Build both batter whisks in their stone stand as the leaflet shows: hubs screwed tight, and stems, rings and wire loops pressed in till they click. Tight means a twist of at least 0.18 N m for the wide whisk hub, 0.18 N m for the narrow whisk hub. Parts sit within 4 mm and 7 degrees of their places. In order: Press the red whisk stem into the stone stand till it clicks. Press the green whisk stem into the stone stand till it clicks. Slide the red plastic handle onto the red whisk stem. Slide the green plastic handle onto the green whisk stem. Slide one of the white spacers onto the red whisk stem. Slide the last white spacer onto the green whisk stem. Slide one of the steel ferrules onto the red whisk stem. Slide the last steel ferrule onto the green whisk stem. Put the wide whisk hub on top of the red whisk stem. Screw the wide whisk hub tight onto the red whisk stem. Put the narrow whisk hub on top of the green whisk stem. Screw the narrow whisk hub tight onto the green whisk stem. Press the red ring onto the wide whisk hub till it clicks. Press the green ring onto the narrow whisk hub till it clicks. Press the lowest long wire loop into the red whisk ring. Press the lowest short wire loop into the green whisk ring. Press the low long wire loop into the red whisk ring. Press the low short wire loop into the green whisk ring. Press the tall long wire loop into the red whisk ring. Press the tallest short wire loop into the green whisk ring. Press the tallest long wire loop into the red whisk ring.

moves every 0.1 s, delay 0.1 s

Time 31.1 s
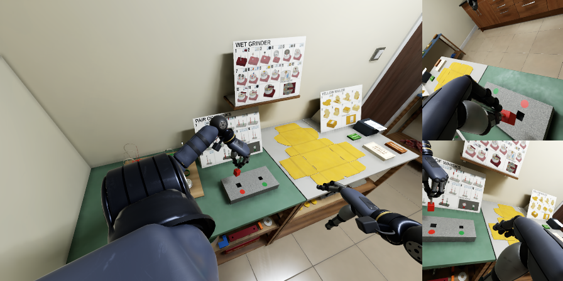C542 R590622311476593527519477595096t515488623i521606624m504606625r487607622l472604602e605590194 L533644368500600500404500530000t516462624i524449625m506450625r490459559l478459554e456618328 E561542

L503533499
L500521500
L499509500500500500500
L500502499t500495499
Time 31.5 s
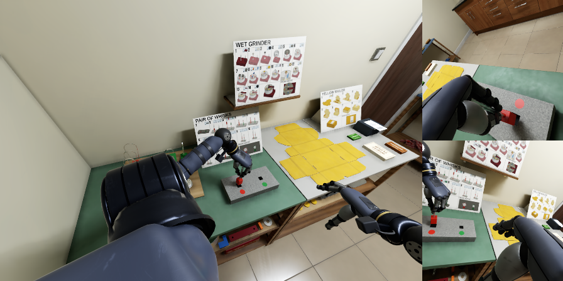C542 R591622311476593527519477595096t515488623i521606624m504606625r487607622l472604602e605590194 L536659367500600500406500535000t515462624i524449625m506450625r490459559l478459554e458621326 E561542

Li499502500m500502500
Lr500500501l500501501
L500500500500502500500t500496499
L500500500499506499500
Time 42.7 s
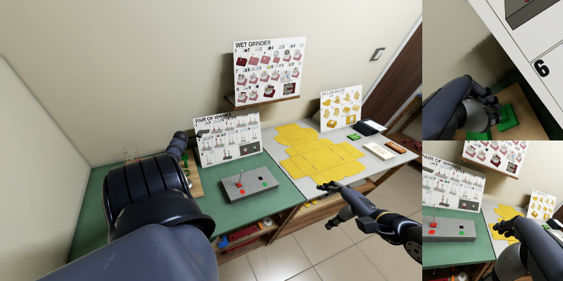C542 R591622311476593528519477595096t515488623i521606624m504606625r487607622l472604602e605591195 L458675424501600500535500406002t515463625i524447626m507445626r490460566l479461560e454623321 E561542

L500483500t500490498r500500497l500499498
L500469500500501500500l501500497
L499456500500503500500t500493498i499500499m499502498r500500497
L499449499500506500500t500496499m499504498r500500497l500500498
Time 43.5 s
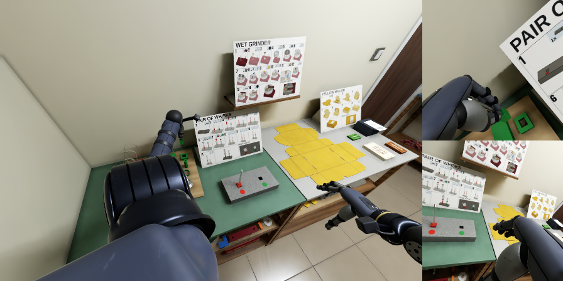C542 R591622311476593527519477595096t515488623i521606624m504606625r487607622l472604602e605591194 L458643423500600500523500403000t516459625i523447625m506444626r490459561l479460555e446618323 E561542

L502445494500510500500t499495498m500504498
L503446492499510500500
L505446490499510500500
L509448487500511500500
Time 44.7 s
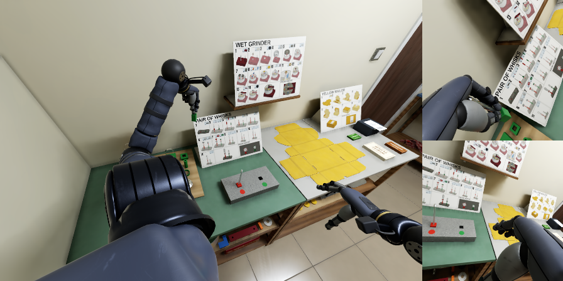C542 R591622311476593527519477595096t515488623i521606624m504606625r487607622l472604602e605590195 L484591402500600501473501404000t516459624i524447625m506444625r490459559l478460554e438600338 E561542

L553507484500513499500e508495509
L554507485500513499500
L554506486500512499500
L553507487499512499500
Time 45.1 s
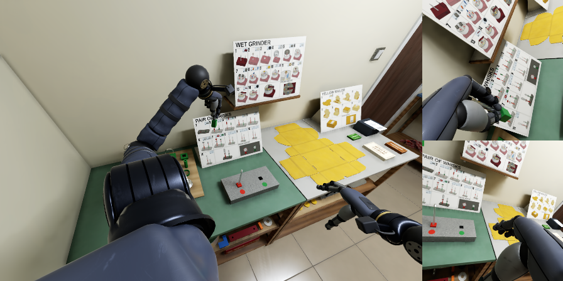C542 R591622310476593527519477595096t515488623i521606624m504606625r487607622l472604602e605590194 L507594395499600501455500411000t516459624i524447625m506444625r490459559l478460554e441597342 E561542

L553507487499513498500
L553508488500512498500
L553511488500512499500
L552515488500512499500
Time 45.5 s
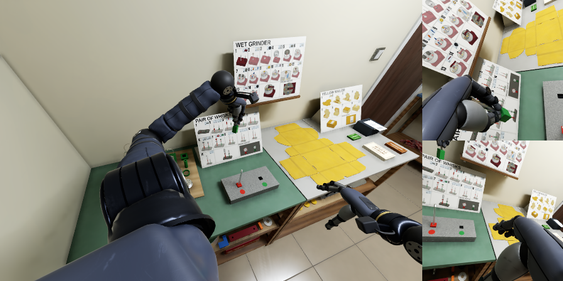C542 R591622311476593527519477595096t515488623i521606624m504606625r487607622l472604602e605590194 L530598389499600500439499421000t516459624i524447625m506444625r490459559l478460554e447590349 E561542

L551520488500512498500
L547526488500511498500
L543533488500511498500
L538539489500511499500
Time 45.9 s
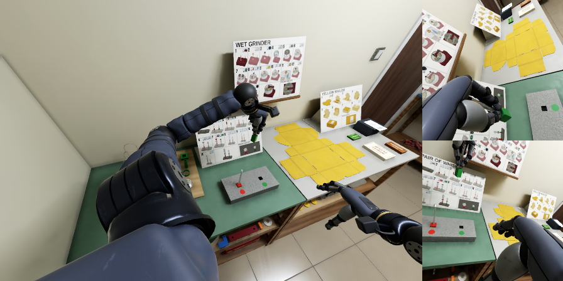C542 R591622311476593527519477595096t515488623i521606624m504606625r487607622l472604602e605590194 L550607384499600500426499433000t516459624i524447625m506444625r490459559l478460554e459590353 E561542

L531544490501510499500
L525549492501509499500
L519552493500509499500
L514554495500509499500
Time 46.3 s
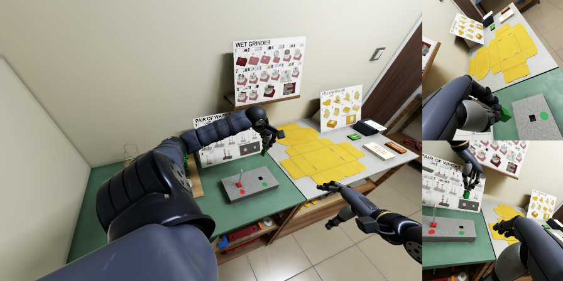C542 R591622311476593528519477595096t515488623i521606624m504606625r487607622l472604602e605590195 L563627380499600500417499445000t516459624i524447625m506444625r490459559l478460554e467599350 E561542

L510555497500509499500
L507554498500507499500t498495499i500501500m500505498
L504553498500506499500
L502547499501504499500
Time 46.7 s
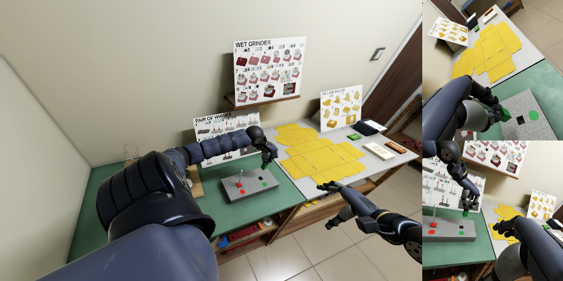C542 R591622311476593528519477595096t515488623i521606624m504606625r487607622l472604602e605590194 L567650378499600499411499455000t515460625i524447625m507444626r490459559l478460554e469606345 E561542

L501537499501502499500
L500523500
L500510500
hold
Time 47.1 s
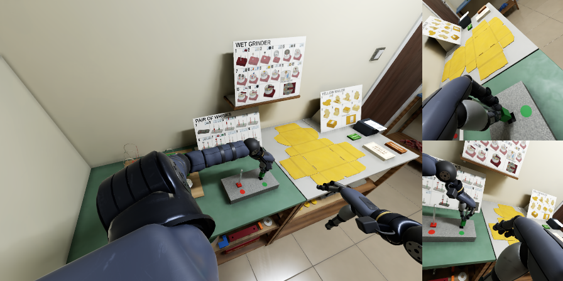C542 R591622311476593528519477595096t515488623i521606624m504606625r487607622l472604602e605590194 L567664378500600500409500458000t515460625i524447625m507444626r490459559l478460554e470611341 E561542

hold
hold
hold
L499500499500505500500
L498500499499510499500
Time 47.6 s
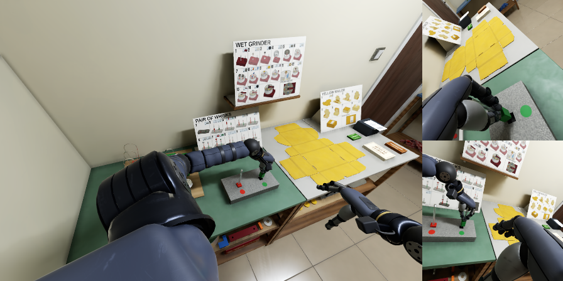C542 R591622311476593528519477595096t515488623i521606624m504606625r487607622l472604602e605590194 L567664378500600500409500459000t515460625i524447625m507444626r490459559l478460554e470611341 E561542

L498499499499512499500
L498499499499511499500
L499499499500507499500
hold
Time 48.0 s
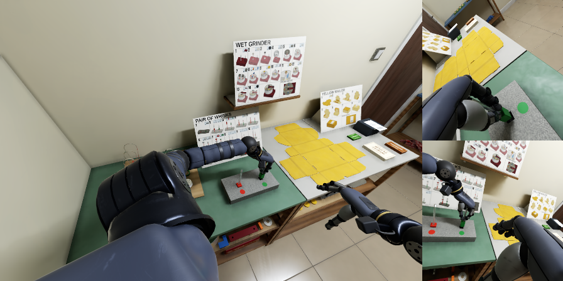C542 R591622311476593528519477595096t515488623i521606624m504606625r487607622l472604602e605590194 L566664378502600499403501474000t515460625i524447625m507444626r490459559l478460554e469609343 E561542

hold
L500503500
L499506500
L500507500499500500500
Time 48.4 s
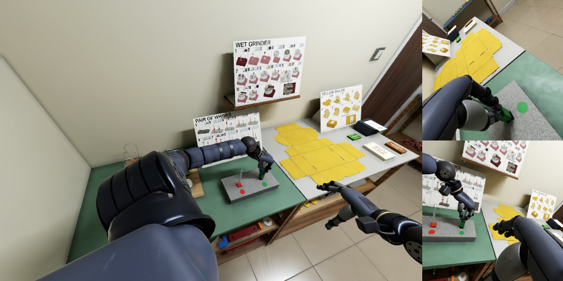C542 R591622311476593528519477595096t515488623i521606624m504606625r487607622l472604602e605590195 L566665378502600499403502475000t515460625i524447625m507444626r490459559l478460554e469609343 E561542

L500507500
L500507500500500500500
L500508499
L500511499
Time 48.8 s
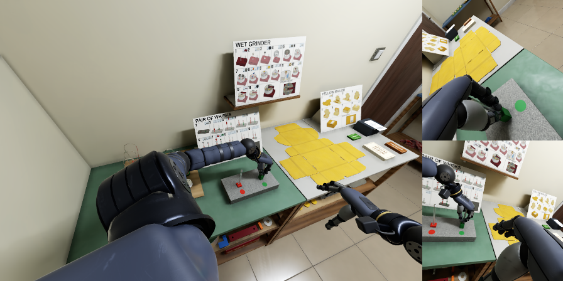C542 R591622311476593528519477595096t515488623i521606624m504606625r487607622l472604602e605590194 L566669378502600499403501475000t515460625i524447625m507444626r490459559l478460554e470610342 E561542

L500513500
L500515500
L500516500
L500514500
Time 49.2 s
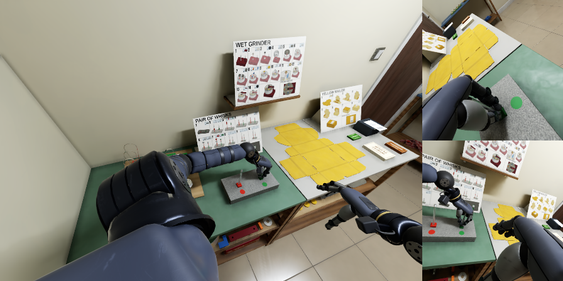C542 R591622311476593528519477595096t515488623i521606624m504606625r487607622l472604602e605590194 L566674378502600499403501475000t515460625i524448625m507445625r490459559l478460554e471611341 E561542

L500513499t501493497m499502499
L499513498
L499514498
hold
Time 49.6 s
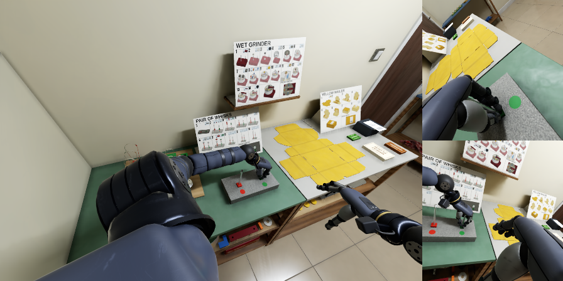C542 R591622311476593528519476595096t515488623i521606624m504606625r487607622l472604602e606591196 L567676379502600500403502475000t513461625i524448625m506448624r490459559l478460554e473612341 E561542

hold
L498508500
L498503500
L499499500
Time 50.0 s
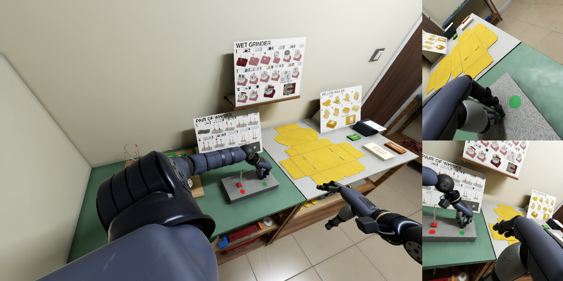C542 R591622311476593528519476595096t515488623i521606624m504606625r487607622l472604602e606591195 L567676378502600500403502475000t513461624i524448625m506447624r490459559l478460554e473612340 E561542

L499497500
L499497500
hold
hold
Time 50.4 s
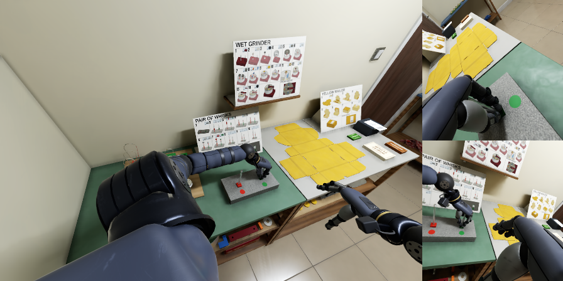C542 R591622311476593527519477595096t515488623i521606624m504606625r487607622l472604602e605590194 L566675378501600499403501475000t514460624i524447625m506446625r490459559l478460554e472612340 E561542

L500498500
hold
Lt502498499i500498500m501499500r500500501l501500501
Lt501505500i500492500m501494500r500500502l500500503
Lt501510500i500489500m500491500r501502504
Lt500511500i500490500m500491500l500500503
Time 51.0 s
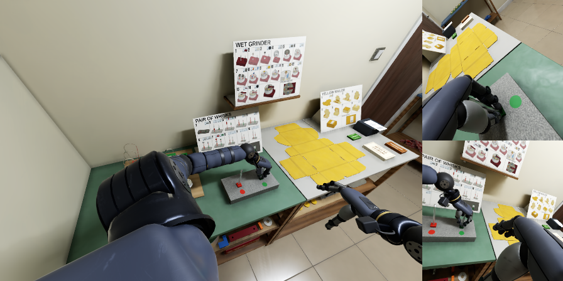C542 R591622311476593528519477595096t515488623i521606624m504606625r487607622l472604602e605590194 L566675378501600499403501475004t515462624i524443625m506442625r490459561l478460556e472612340 E561542

Li500495500r500501503
Lt500503500m500498500
Lr500500502l501501502
Lr500499502
Ll500501501
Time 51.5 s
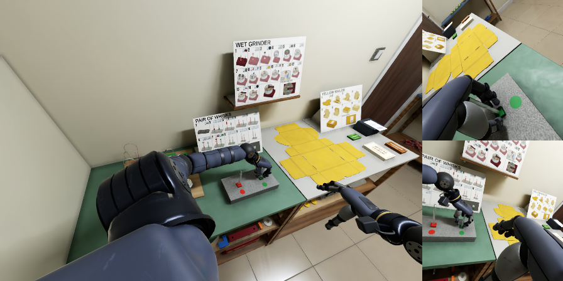C542 R591622311476593528519477595096t515488623i521606624m504606625r487607622l472604602e605590195 L566675378502600499403501475020t515471624i524436625m506435625r490461565l479460559e472612340 E561542

L500497500
L500483500
L500466500
L499454499
L499448499
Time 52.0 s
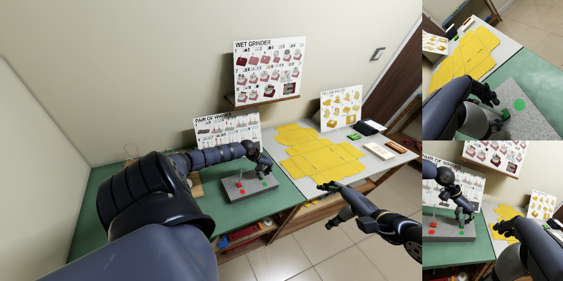C542 R591622310476593527519477595096t515488623i521606624m504606625r487607622l472604602e605590194 L566668378502600499403501475020t515471624i524436625m506435625r490460566l478461559e470609342 E561542

L500449500
L500455500
L500473500
hold
